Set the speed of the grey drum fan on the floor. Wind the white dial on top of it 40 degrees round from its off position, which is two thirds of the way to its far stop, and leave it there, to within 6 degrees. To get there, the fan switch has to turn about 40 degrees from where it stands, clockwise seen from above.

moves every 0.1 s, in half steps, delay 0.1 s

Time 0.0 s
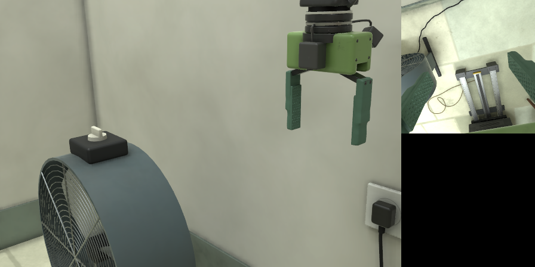C517 R542550409500600500562500421104e478403361

hold
B500500505
B500500518
B500500536
B500500551
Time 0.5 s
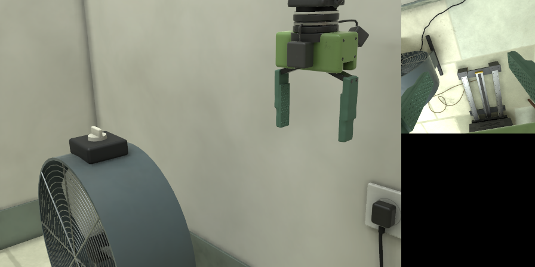C517 R536550416500600500565500424104e475403364

B500500559
B500500562
B500500561
B500500553
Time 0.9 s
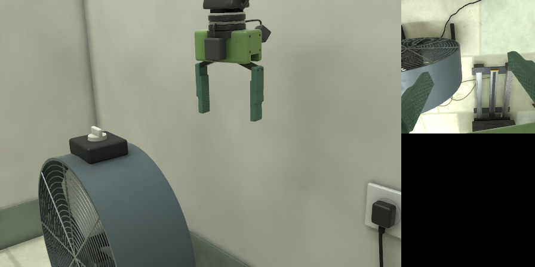C517 R505550449500600500577500437104e456403385

B500500540
B500500523
hold
hold
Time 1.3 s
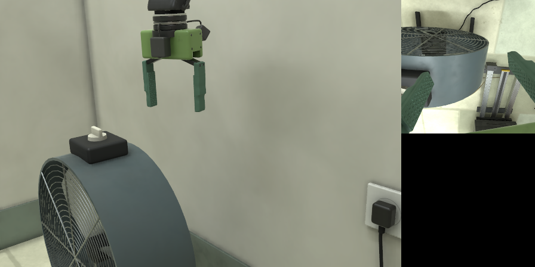C517 R484550464500600500584500445104e439403399

R489500504500492500492 B500500500
R477498506500482500485
R466496510500474500500
R460496509500468500489
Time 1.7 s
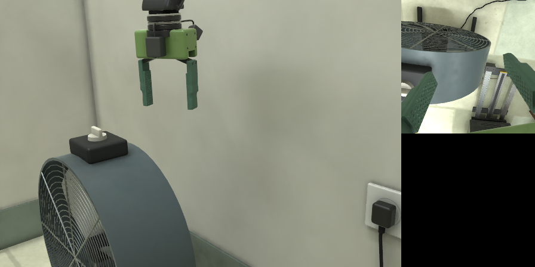C517 R481549465500600500588500453089e437402399

R454498511500466500500
R456498512500466500492
R459498511500466500500
R456498512500466500492
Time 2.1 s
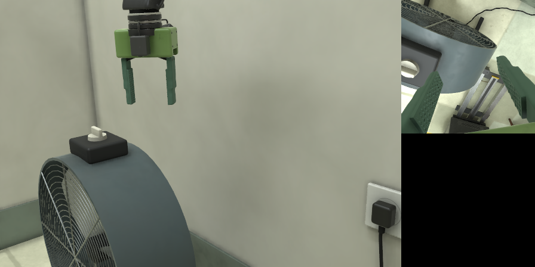C517 R471549468500600500598500478074e431400401

R456498512500466500500
R456500512499466502492
R456500512499466502500
R456500512500466500492
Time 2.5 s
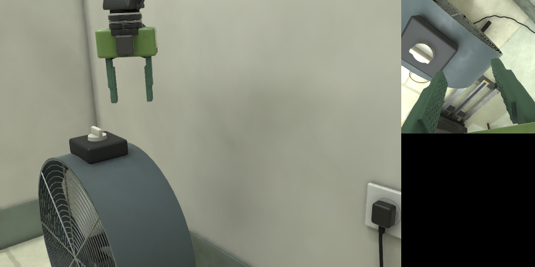C517 R463549470500600500600500501059e425398404

R457500510500466500500
R456502512500466500492
R456504512500466500500
R457506510500466500492
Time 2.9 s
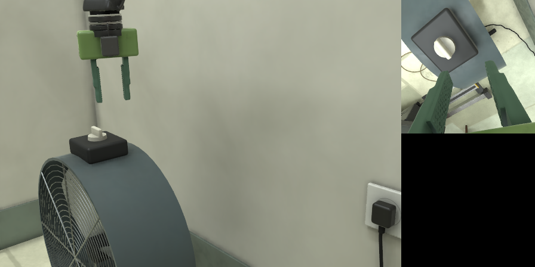C517 R452549473500600500595500531044e419397406

R459512511500466500500
R462516510500466500500
R474518507500472500500
R485516504499480502500
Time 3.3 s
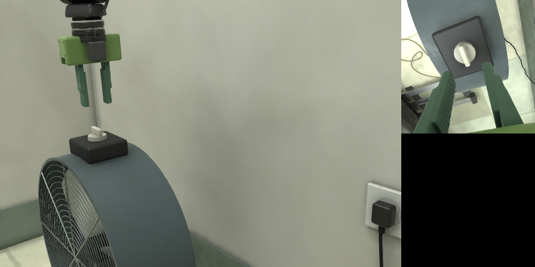C517 R443552475500600500584500554036e414397409

hold
R498504499500498500500
R500500500
hold
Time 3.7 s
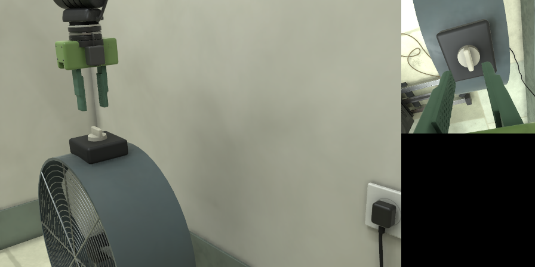C517 R442554475500600500580500560036e413399410

R500502500500500500493
R500520500
R503536499502502501490
R503546499
R503546499500502500495
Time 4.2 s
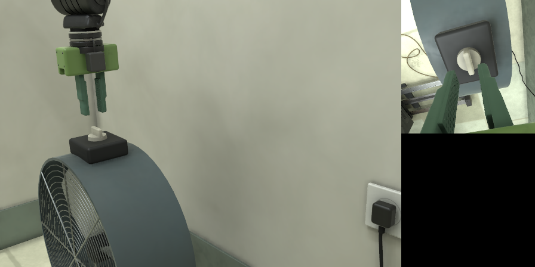C517 R442558475500600500581500559026e414402412

R500540500
R500530500
R501516503
R502510501
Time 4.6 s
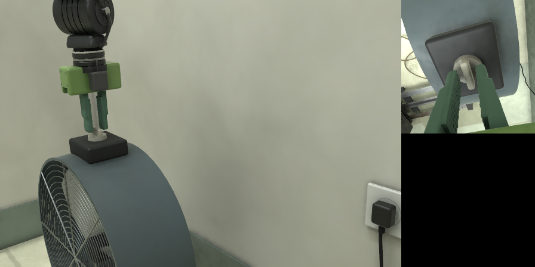C517 R442566475500600500581500558021e415408415

R500504500
hold
R500500500500500500479
hold
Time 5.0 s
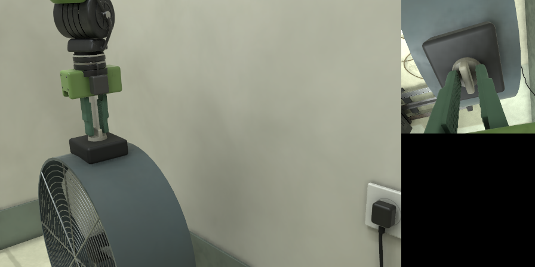C517 R442568475500600500581500558021e416409415

hold
R500500500
hold
hold
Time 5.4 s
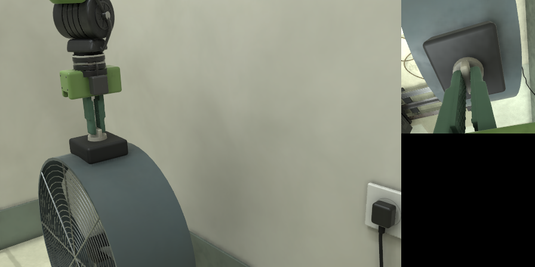C517 R442568475500600500581500559009e416409415

hold
hold
R502500501500512500500
R502500501500528500500
R502500501500542500500
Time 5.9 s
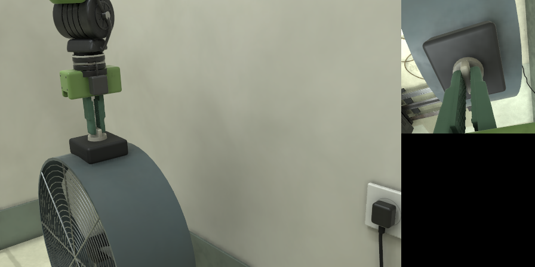C517 R442568475500600500583500556009e416409415

R502500501500550500500
R502500501500552500500
R502500501500552500500
R502500501500544500500
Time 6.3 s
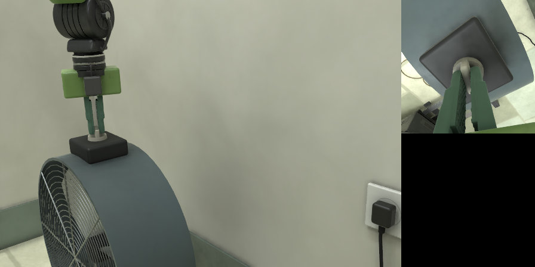C517 R442568475500600500596500528009e416409415

R500500500500530500500
R500500500500516500500
hold
hold
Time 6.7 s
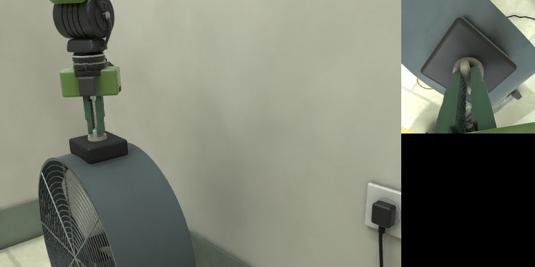C517 R442568475500600500600500500009e416409415

R502500501500500500510
R502500501500500500509
hold
hold
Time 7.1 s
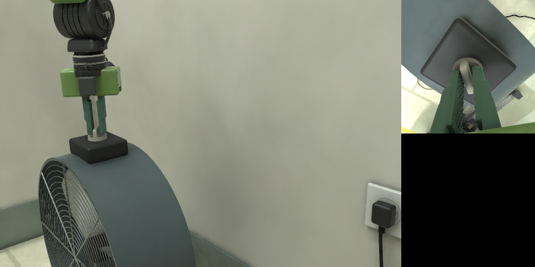C517 R442568475500600500600500499018e416409415

R498496499
R498476499
R500452500500500500518
R502426501
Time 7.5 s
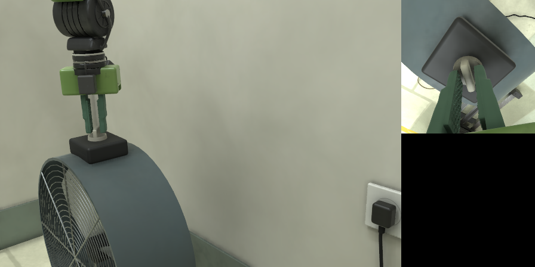C517 R442567475500600500600500499018e415407415

R500412500500500500538
R498414499
R498430499
R500460500
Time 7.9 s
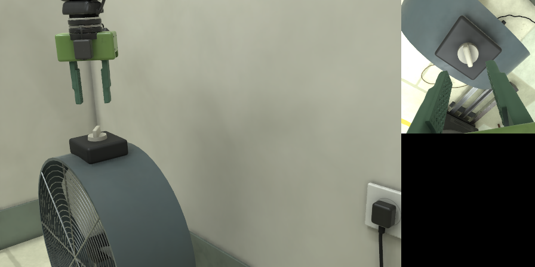C517 R442548475500600500600500499053e412395408

hold
hold
R500500500
hold
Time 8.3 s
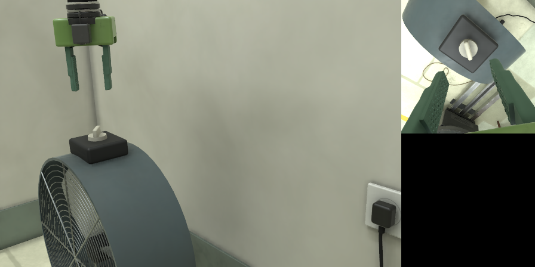C517 R442543475500600500600500499056e412392406

hold
hold
hold
hold
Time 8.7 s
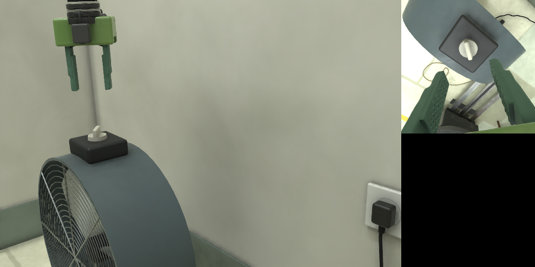C517 R442543475500600500600500499056e411391406

hold
hold
hold
hold
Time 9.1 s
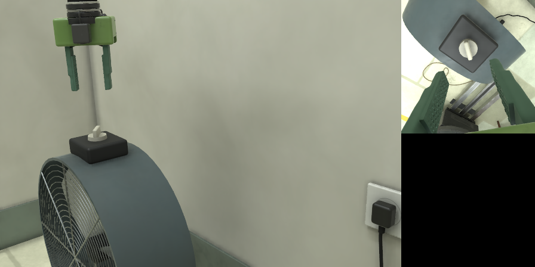C517 R442543475500600500600500499056e411391406

done
